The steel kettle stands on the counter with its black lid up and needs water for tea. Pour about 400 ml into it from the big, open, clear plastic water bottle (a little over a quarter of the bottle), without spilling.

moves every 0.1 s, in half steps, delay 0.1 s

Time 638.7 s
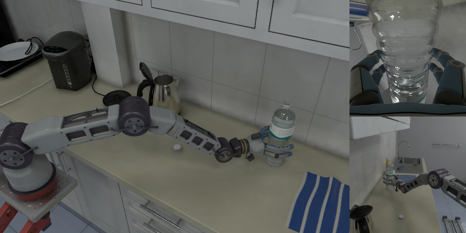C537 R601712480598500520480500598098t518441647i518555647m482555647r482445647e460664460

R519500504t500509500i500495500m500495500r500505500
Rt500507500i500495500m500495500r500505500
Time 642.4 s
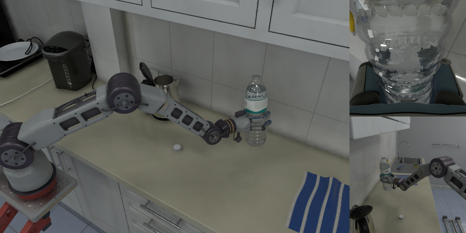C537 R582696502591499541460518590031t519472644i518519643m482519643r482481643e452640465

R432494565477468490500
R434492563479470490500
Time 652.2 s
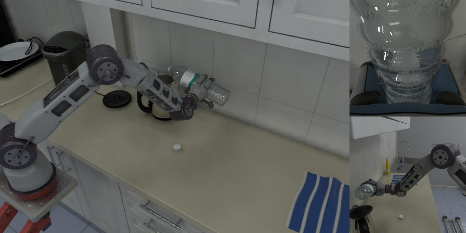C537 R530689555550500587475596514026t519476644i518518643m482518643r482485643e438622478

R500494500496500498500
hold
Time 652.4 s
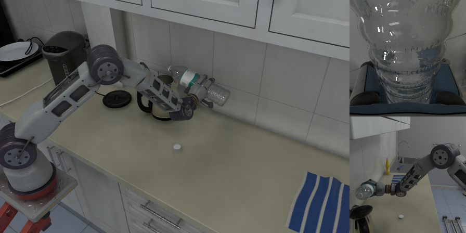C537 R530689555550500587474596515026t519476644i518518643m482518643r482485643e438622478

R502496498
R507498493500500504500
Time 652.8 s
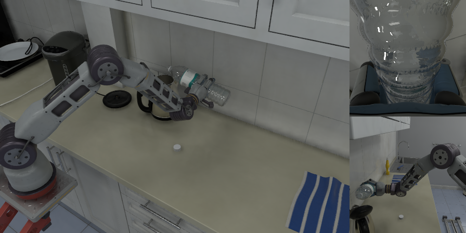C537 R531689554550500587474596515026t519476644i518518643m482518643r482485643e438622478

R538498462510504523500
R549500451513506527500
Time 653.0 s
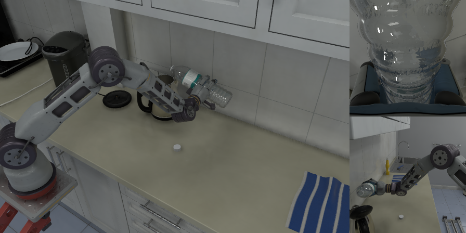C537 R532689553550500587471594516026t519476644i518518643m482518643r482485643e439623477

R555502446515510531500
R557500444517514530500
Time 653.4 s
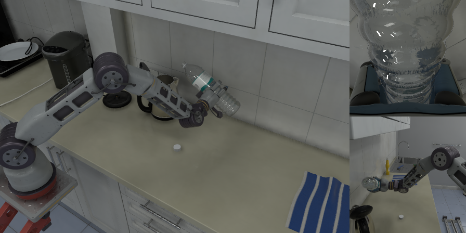C537 R543690543554500584455584529026t519476644i518518643m482518643r482485643e443627472

R553500444517518526500
R553500446517522524500
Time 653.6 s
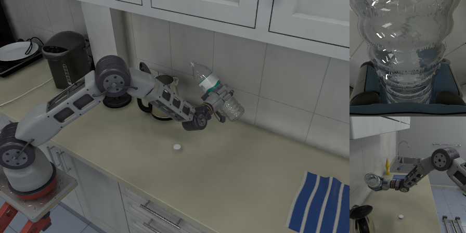C537 R550691536559500581447575539026t519476644i518518643m482518643r482485643e445628470

R553500446517524524500
R555502446518524522500
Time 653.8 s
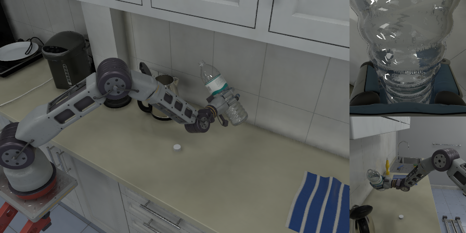C537 R555691530565500576444568548026t519476644i518518643m482518643r482485643e446630468

R555500444518526520500
R553500444518526520500
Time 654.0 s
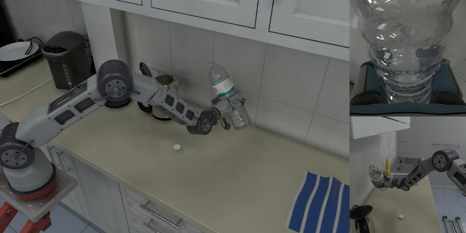C537 R561691525571500571443559557026t519476644i518518643m482517643r482485643e447631467

R553500446520526518500
R555504446520526518500
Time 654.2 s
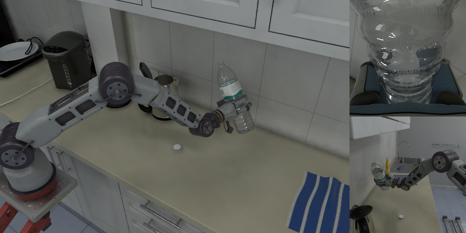C537 R566692520575500566444553564026t519476644i518518643m482517643r482485643e448632466

R557504446520528516500
R558500442520528516500
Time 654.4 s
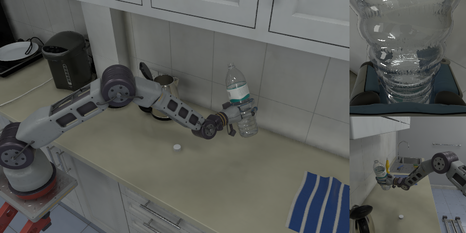C537 R573693513582500557448542574026t519476644i518518643m482517643r482485643e449635465

R560506441522528514500
R564506439521528512500
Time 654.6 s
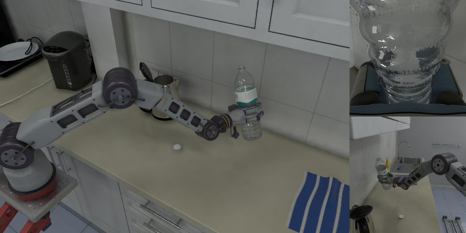C537 R579693507587500549454533582026t519475644i518518643m482517643r482484643e451637464

R564510439523528512500
R566512437525526511500
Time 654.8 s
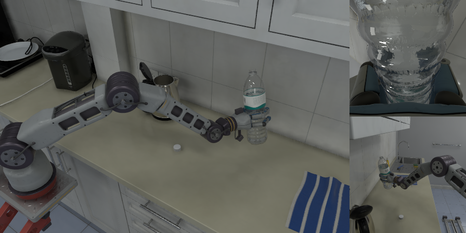C537 R584694502590499543459527587026t519476644i518517643m482517643r482485643e452641464

R564520437525524511500
R562532439521520510500
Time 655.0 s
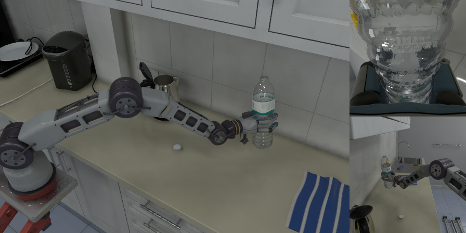C537 R591695495594499534466517593026t519475644i518517643m482517643r482485643e455646463

R555538444517516506500
R538540460509510505500
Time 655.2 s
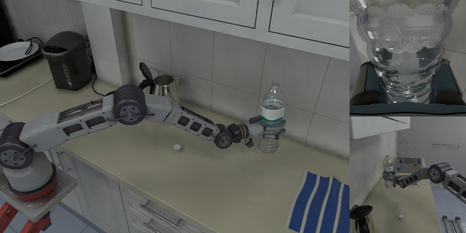C537 R599699487597500526474506597026t519475644i518517643m482517643r482485643e457654461

R522536478502506502500
R511530491500504502500
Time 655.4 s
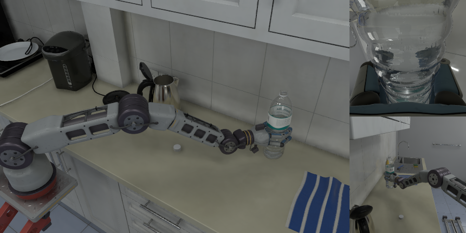C537 R604704482598500522478501598026t519475644i518517643m482517643r482485643e459661460

R506530495
R502522498498502502500
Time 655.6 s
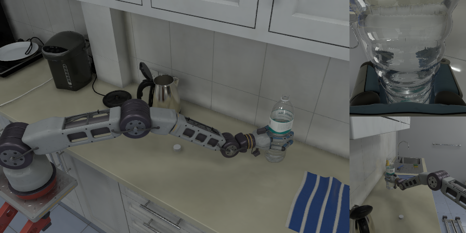C537 R605706481598499521479501598026t519475644i518517643m482517643r482485643e460666460

R500518498
R500508500500500504500
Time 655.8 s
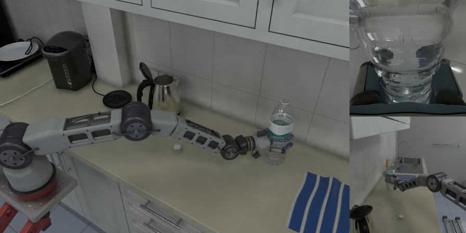C537 R605710481598500520480501598026t519475644i518517643m482517643r482484643e460669460

R500502500
hold
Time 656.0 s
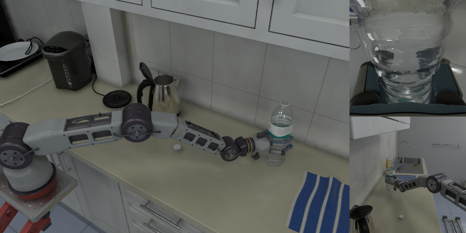C537 R606712481598500520480501598026t519475644i518517643m482517643r482485643e461670460

hold
hold
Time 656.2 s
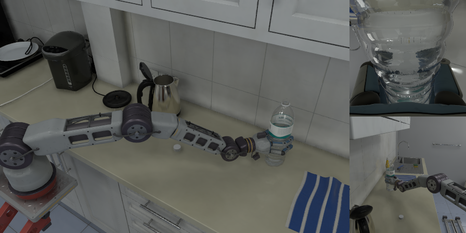C537 R606712481598500520480500598026t519475644i518517643m482517643r482485643e461670460

R498504500500500500500r500528487
Rt500514497i500478492m500478493r500520493
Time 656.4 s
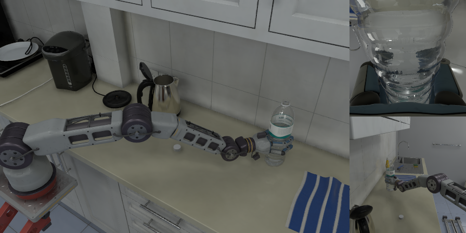C537 R606712481598500520480500598026t519475644i518517643m482517643r482485643e461670460

Rt500495502i500504502m500504502r500495502
Rt500477503i500529504m500529504r500469504
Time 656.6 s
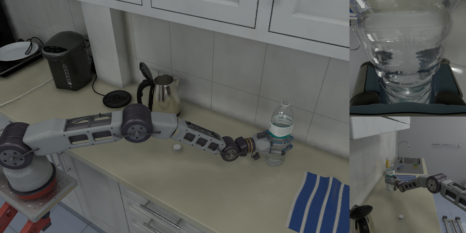C537 R606712481598500520480500598026t519475644i518517643m482517643r482484643e461670460

Rt500473501i500536502m500535502r500463502
Rt500477500i500532500m500531500r500466499
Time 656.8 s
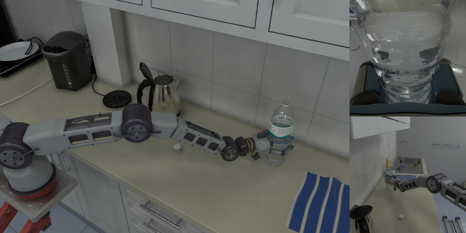C537 R606712481598500520480500598042t519467646i518525646m482525646r482475646e461670460

Rt500491500i500514499m500514499r500485499
Rt500499500r500497499
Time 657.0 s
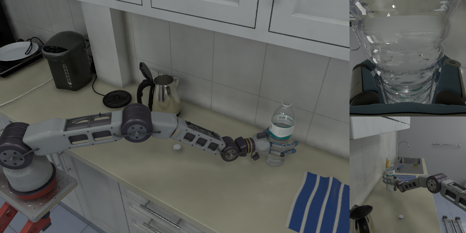C537 R605712481598500520480500598085t519448647i518550647m482549647r482450647e461670460

Rt500502500i500499500m500499500r500502500
R496500498t500498500i500502500m500502500r500499500
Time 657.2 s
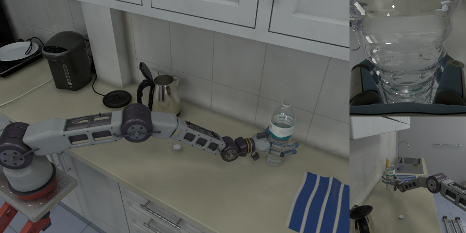C537 R605712481598500520480500598092t519446647i518554647m482553647r482445646e461670460

R485500495t500494500i500506500m500506500r500495500
R469498493t500491500i500509500m500509500r500491500
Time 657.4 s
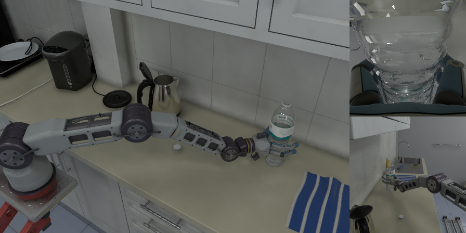C537 R605712481598500520480500598091t519447647i518554647m482553647r482446646e461670460

R451498489t500490500i500510500m500511500r500489500
R432498485t500489500i500511500m500511500r500489500
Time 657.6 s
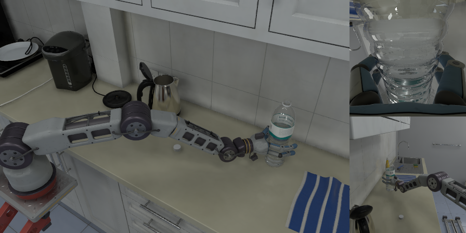C537 R602712480598500520480500598102t519441647i518559647m482559647r482441646e460666460

R416498483t500490500i500511500m500511500r500489500
R404494482t500495501i500508500m500508500r500492500
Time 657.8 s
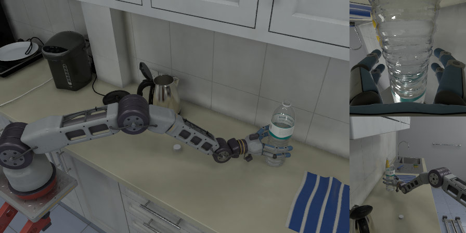C537 R596712479598500520480500598116t519434647i518566647m482566647r482434646e459658459

R397490480t500496500
R399482478i500501500
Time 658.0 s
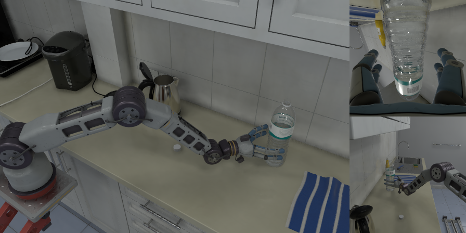C537 R586712477598500520480500598126t519428647i518573647m482573647r482427646e456649458

R403478480
R416476483
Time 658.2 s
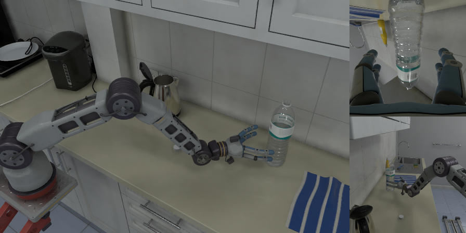C537 R576710475598500520480500598126t519426647i518574647m482574647r482426646e453640457

R430476487
R453478491
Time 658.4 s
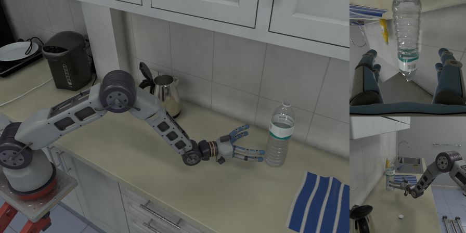C537 R566708473598500520480500598126t519426647i518574647m482574647r482426646e450633456

R469484495
R486494497
